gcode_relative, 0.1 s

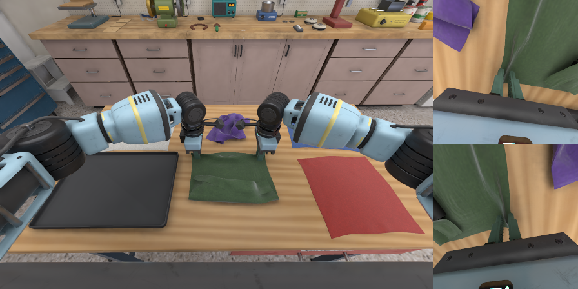R 543 -158 874, 0 -1 -100, 100 -1 0, 12. L 547 71 874, 1 -1 -100, -100 1 -1, 11. Base. Head 0 49. Camera 166 0 1361, 66 0 -75, 0 -100 0

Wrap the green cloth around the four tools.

T1 G91 G1 X-1.0 Y-0.1 Z0.0 A0.1 B0.1 C0.0 S6.0
T2 G91 G1 X-0.4 Y0.1 Z1.0 A0.0 B0.4 C0.0 S5.3
